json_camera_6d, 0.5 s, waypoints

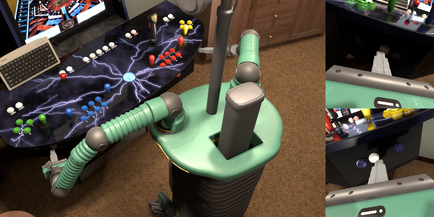R 239 -365 2182, -90 -7 43, 36 -69 63, 0. L -523 213 1658, -37 -48 79, 92 -29 26, 0. Base. Camera 2280, -1 -68 -74
{"right": {"position": [0.239, -0.365, 2.182], "rotation": [-0.246, -0.725, -0.644, 0.358, -0.685, 0.635], "gripper": 0.000}, "left": {"position": [-0.523, 0.213, 1.658], "rotation": [-0.105, -0.828, -0.551, 0.923, -0.288, 0.256], "gripper": 0.000}, "base": [0.000, 0.000, 0.000]}

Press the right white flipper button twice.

{"right": {"position": [0.214, -0.367, 2.182], "rotation": [-0.250, -0.721, -0.647, 0.365, -0.689, 0.627], "gripper": 0.000}, "left": {"position": [-0.461, 0.256, 1.589], "rotation": [-0.105, -0.826, -0.553, 0.922, -0.289, 0.256], "gripper": 0.000}, "base": [0.000, 0.000, 0.000]}
